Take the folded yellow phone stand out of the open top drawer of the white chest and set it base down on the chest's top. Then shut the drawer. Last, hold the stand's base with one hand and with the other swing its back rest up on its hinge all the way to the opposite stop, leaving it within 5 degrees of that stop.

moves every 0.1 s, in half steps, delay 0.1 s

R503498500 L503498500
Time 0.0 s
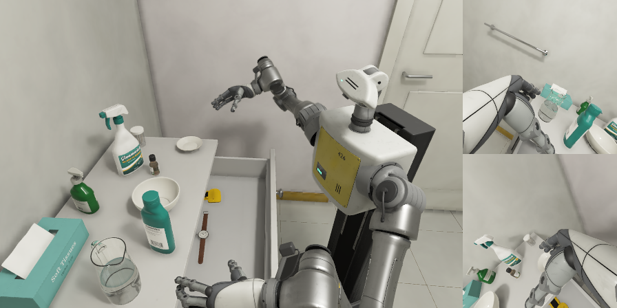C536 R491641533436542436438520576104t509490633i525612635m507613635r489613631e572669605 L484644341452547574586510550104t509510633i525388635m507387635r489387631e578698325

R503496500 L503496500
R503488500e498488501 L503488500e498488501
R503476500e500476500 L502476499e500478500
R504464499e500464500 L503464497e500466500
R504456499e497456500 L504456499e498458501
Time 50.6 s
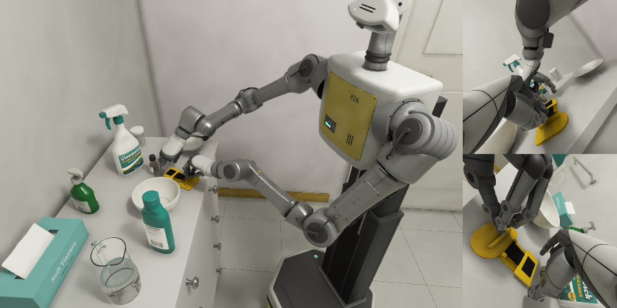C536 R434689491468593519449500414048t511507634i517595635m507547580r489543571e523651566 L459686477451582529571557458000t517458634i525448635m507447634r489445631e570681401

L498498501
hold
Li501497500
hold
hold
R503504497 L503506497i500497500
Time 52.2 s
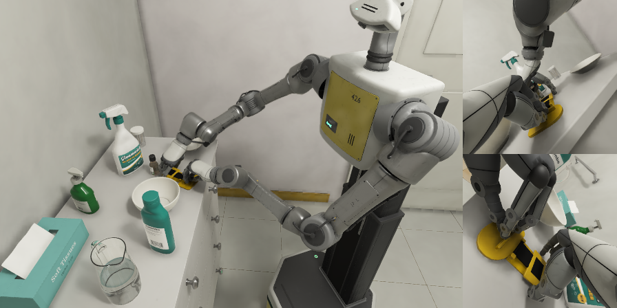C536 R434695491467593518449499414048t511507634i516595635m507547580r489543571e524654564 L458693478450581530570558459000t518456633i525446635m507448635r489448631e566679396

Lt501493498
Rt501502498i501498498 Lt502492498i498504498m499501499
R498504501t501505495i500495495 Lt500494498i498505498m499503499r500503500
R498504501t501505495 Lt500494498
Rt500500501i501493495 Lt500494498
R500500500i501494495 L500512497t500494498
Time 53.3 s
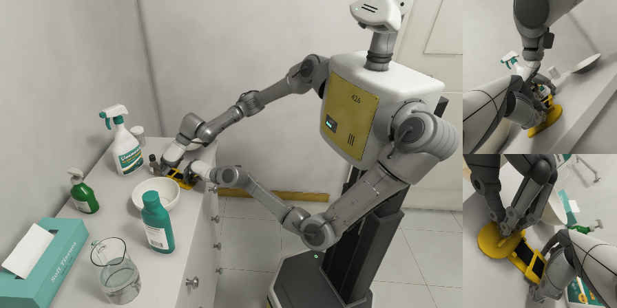C536 R434696491468593519449500414039t513513630i516588629m507547578r489543570e524654564 L458693478450581530570559459000t518455634i525446636m506448635r489449631e566679396

Rt504537488m500500497r500500497 Lt500494498
Rt504537488m500500497r500500497 Lt500494498
Rt503536488m500500497r500500497 Lt500494498
Rt504536488m500500497r500501497 Lt500494498
R503498497t504536488m500500497r500501497 Lt500494498
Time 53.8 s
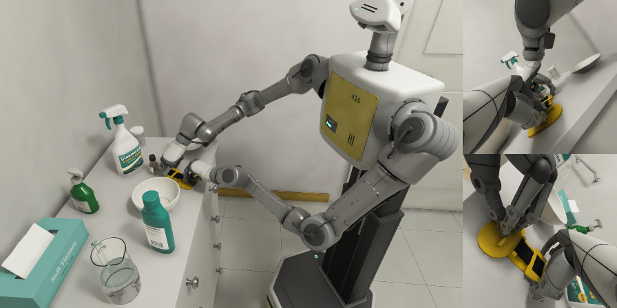C536 R434696491467593519449499414037t513515630i518589630m507547574r489544565e524655564 L458693478450581530570559459000t518455634i525446636m506448635r489449631e566679396

R503494497t504536488m500500497r500501497 Lt500494498
R503490497t504536488m500500497 Lt500494498
R503484497t504536488m500501497r500501498 Lt500494498
R505478496t504536488 Lt500494498
R505476496t504536488r500502499 Lt500494498
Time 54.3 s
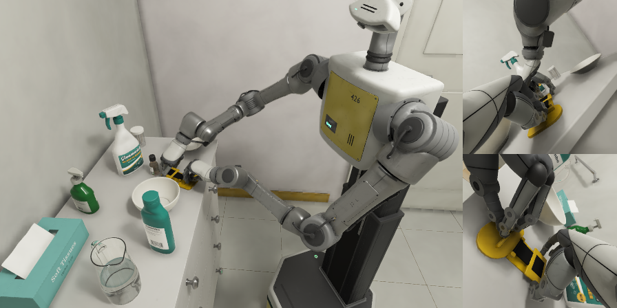C536 R434695491467593518449499414037t513515630i518589630m507548569r489545561e524654564 L458693478450581530570558459000t518455634i525446635m506448635r489449631e566679395

R506474495t504536488i502463489 Lt500494498
R510472494t505536488 Lt500494498
R512472492t505536488 Lt500494498
R512472492t505536488 Lt500494498
R513472491t505537488 Lt500494498
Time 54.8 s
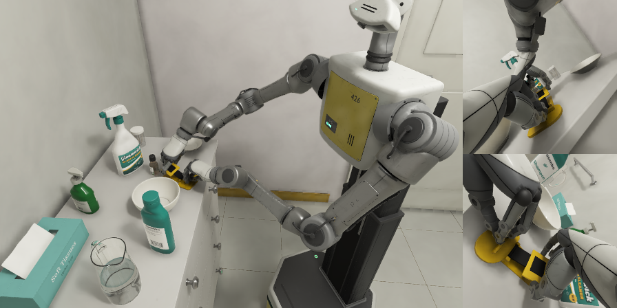C536 R436689490467593519449500414038t513515630i515589630m507548568r489547560e523652565 L458693478450581530570559459000t518455634i525446636m506448635r489449631e566679395

R515472490t505536488 Lt500494498
R516476488t505536488 Lt500494498
R519476489t505537488 Lt500494498
R519478489t505537488 Lt500494498
R516480488t505536488 Lt500494498
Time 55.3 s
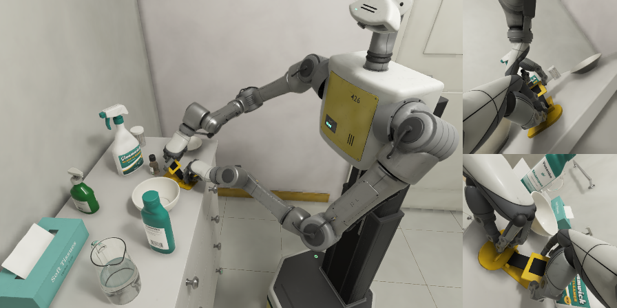C536 R440683488467593519449500414038t513515630i515589630m507548568r489547560e522651566 L458693478450581530570559459000t518455634i525446636m506448635r489449631e566679396

R515484490t505536488 Lt500494498
R513488491t504533488i505468490 Lt500494498i499506498
R512492492t504533488 Lt500494498
R510494494t503533488 Lt500494498
R508496493t503533488 Lt500494499
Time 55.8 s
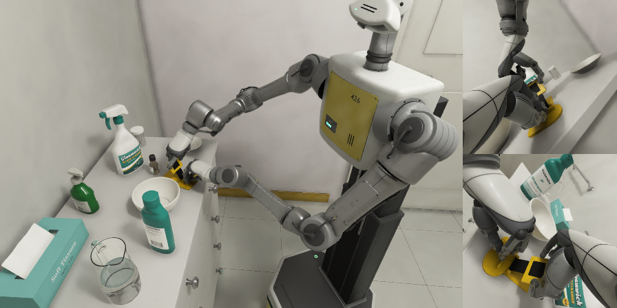C536 R443680486468593519449500414032t514518630i515584630m507548568r489547560e522650566 L458693478450581530570559459000t518455633i525445636m506448635r489449631e566679396

R505496496t503533488 Lt500494499
R503498497t503534488 Lt500495499
Rt503534488 Lt500495498
Rt503534488 Lt500495498
Rt503534488 Lt500495498
R502502499t502526493i504476494 Lt500495498
Rt500509498i501492499 Lt500495498
Rt500500501i500500501 Lt500495498
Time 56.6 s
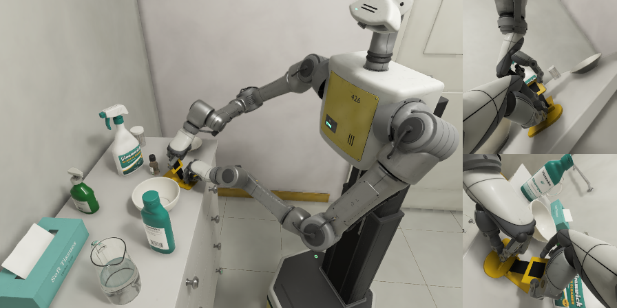C536 R444679485467593519449500414032t514518630i516584630m507548568r489547560e522651566 L458693478450581530570559459000t518455634i525445636m506448635r489449631e566679396

Rt500499501i500501501 Lt500495499
Rt500499502i500502502 Lt500495499
Rt500498502
Rt499497503i499503504 Lt500495498
Rt499492503i500509504m500499504r500499503 Lt500495498
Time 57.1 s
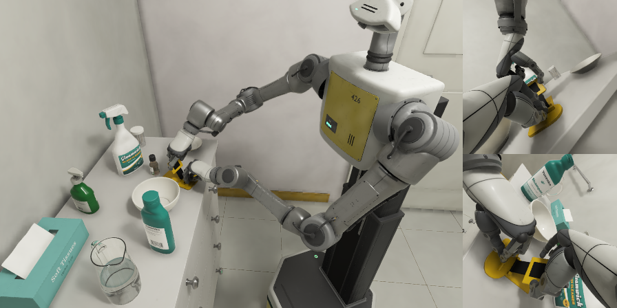C536 R444680485468593519449500414035t513516632i516586632m507548568r489547560e522651566 L458693477450581530570559459000t518454634i525445636m506447635r489449631e566679396

Rt497483502i500513503m500499506r500497506 Lt500495498
Rt497481500i501512501m500500506r500497507 Lt500495498
R502498499t498488500m500500507r500498507 Lt500495498
Rt500498499m500500506r500499505 Lt500495498
Ri500501499m500499505 Lt500495499
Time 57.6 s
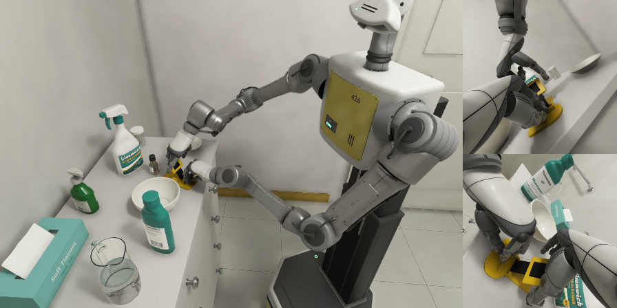C536 R444680485468593519449500414061t510497634i516601636m507547576r489543568e522651566 L458693478450581530570559459000t518455634i525445636m506448635r489449631e566679396

Rr500500502 Lt500495499
hold
Ri500501500m500500501 Lt500495498
R502496499 Lt500495498
R500486500 Lt500495498
R502474499 L500508497t500495498e488494492
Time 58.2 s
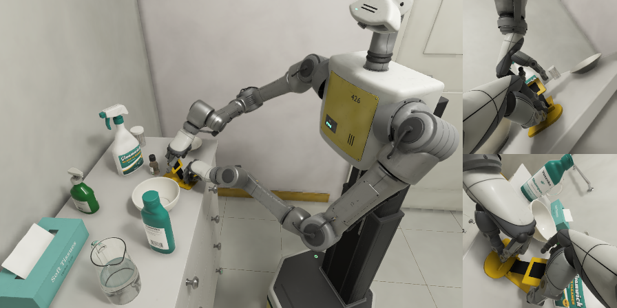C536 R444679485468593519449500414059t510500633i516602635m507547580r489543571e522651566 L458693478450581530570559459000t518454634i525445636m506448635r489449631e566679396

R507456496 L500504497t500495498e483490486
R513440491 L502496499t500495498e484490488
R521428487 L504486499500500500500e489492491
R524428485 L511474501t500494498i499504498m500500499r500496500
R521444487 L525462505t501492497
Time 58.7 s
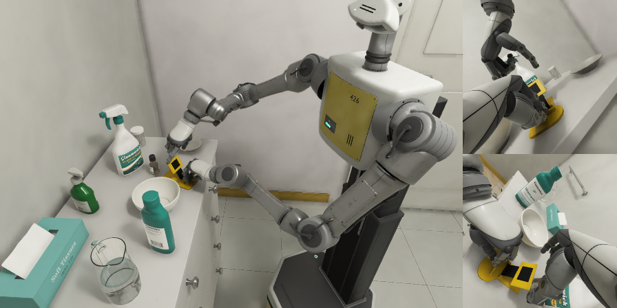C536 R446666483468593519449500414059t510500633i516602635m507547580r489543571e518646567 L458691478450581530570558459000t517456634i525447635m506448635r489449631e564677393

R515466492 L538454507t501491497i499504498
R507484496 L545454509t501490497
L545458509t501489496i498505497m500502499
L532470506t501492497i499503498m500501499
L518484503t500498499i500500499m500499500
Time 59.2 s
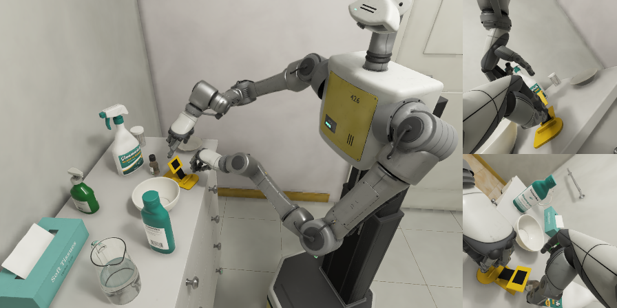C536 R448659482468593519449500414059t510500633i516602635m507547580r489543571e516642566 L467680480450581530570558459000t518456634i525447635m506447634r489445631e565678390

L508494501
Li500499500
R504498499 Li500499500
hold
Lt501497499
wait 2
R505498496 Lt501498499
Li501498500
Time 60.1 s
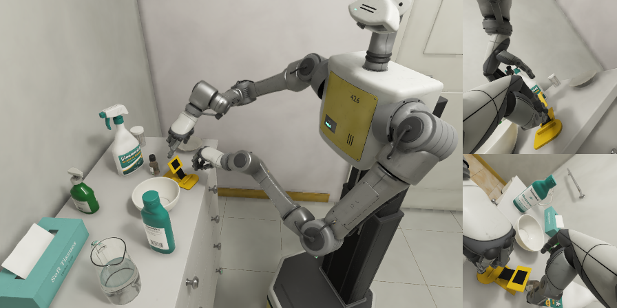C536 R448659482468593519449500414059t510500633i516602635m507547580r489543571e516642566 L468679480450581530570558459000t517457634i525447635m506446634r489445631e565678390

hold
hold
R498502501499500498500t501506500i500496500 L497504497i500498500
R494506505496500493500t501509499i500493500 L488510495i500498500
R481514511492498485500t502511496i500490497 L472522492500498500500
R472522517487498479500t502511492i500489493 L462532490
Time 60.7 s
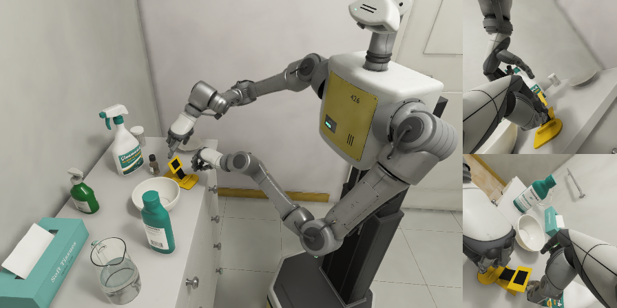C536 R448660482470594518449500414052t511504633i516599635m507547580r489543571e516642566 L467681480450581530570558459000t517458634i525447635m506446634r489445631e565678390

R466528519486498475500t502510490i500489490 L458538489499498498500
R467530520485500473500t502510492i500490491 L465536491499498498500
R465528520483500472500t502510496i501491495 L481532493i501498500
R467528520483498475500t501508499i501490498 L496528495
R472526517486498478500i501490500 L502520496
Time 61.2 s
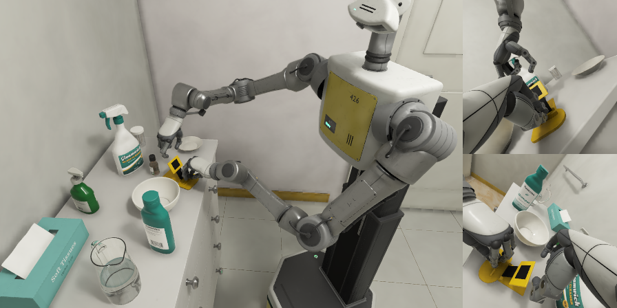C536 R439668487492600505450501413027t515521622i516581624m507547580r489543571e514640567 L457690478451582528572557460000t517458634i525447635m506446634r489445631e563677394

R479528513490500482500i501489500 L503514497e502502509
R490530506494500490500t501503500i501495500 L502512499500498500500t502491497i499502498m500502499e500500506
R497530503t501504500i501496500 Lt505475489i497512494m500507497
R502530499t500504500 Lt508464480i495519489m500511495
R503528497t501505500i500498500 Lt508464480i494520489m499510495
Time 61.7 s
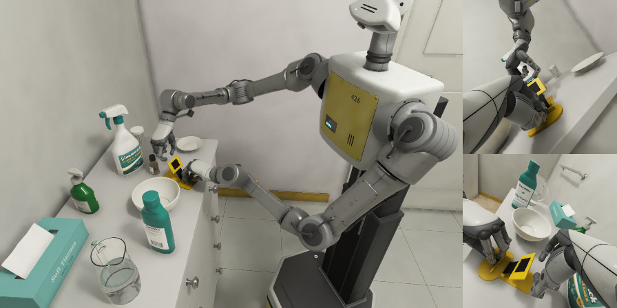C536 R435676490506600496451500413014t516527622i518569624m507547580r489543571e513641564 L457693478450582529571558460000t518455633i526447635m506447634r489445631e564678394

R506520498t501505500 Lt507466480i493520488
R509510495t500503499i500496498m500500499 L502502499t507467480i494524487
R515502492t501509497i502490496m500500497r500500497 Lt506474485i494525489m501508497r500503500
R516498491t500501500i500501500m500501500r499500500 Lt502478489i494524490m502504499
R515494492t500500501i499503501m500500501r500500501 L503502497500500500500t501483492i495521492m502502500
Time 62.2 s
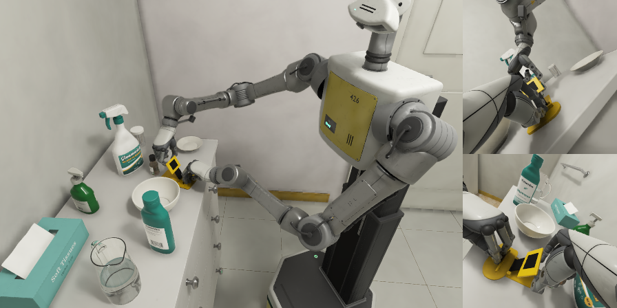C536 R436681489506600496451500413006t517534621i519565622m507547579r489543571e514644564 L457694478450582528572557460000t519447631i526442636m504453631r489447631e564678395

R513494494i498506502r500500502 Lt501487494i496517493m501500500r500501500
R510494494i499503501 Lt500491496i497513495m500498502
R510494494i500501500 Lt500496498i498510496m500496502
R509496495t500499500 Lt499500500i497507497m501496503
Lt499500500
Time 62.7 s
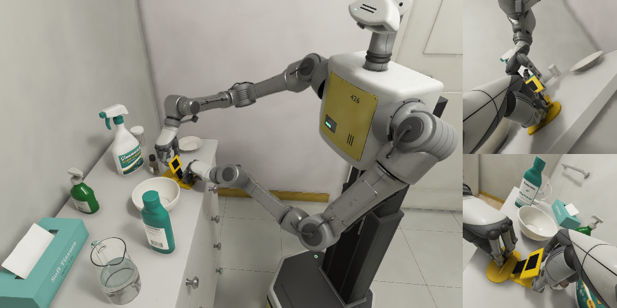C536 R439680488506600497451500413007t517534622i518568624m507547580r489543571e515644564 L457694478450582528571557460000t519450632i527444636m506453632r489449631e564678394

R505498496i500499500
Lt499499500
Lt499499500
Lt499499500
Rt500498500i500502500 Lt499499500
Rt499494500i499506500 Lt499499500m500497502
R502498499t498489500i498511500 Lt499500500
R497496503t497485500i498515500 L499508498t499500500
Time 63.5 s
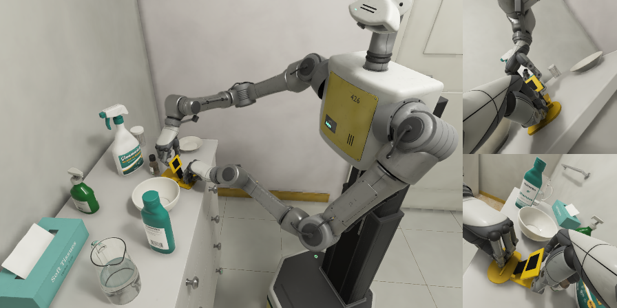C536 R439680487506600497451500413010t517532622i518569623m507547580r489543571e515644564 L457693478450582528571558460000t519450632i526444636m506453632r489449631e564678394

R493494504t497482500i499512501 L500508497t499500500e493496498
R493492504t497482502i499512503 Lt499500500e495494497
R493492501t498487502i500508504 Lt499500500
R493490504t500499503i500502503 Lt499500500e493496498
R493486504t501506502i500498501 Lt499500500
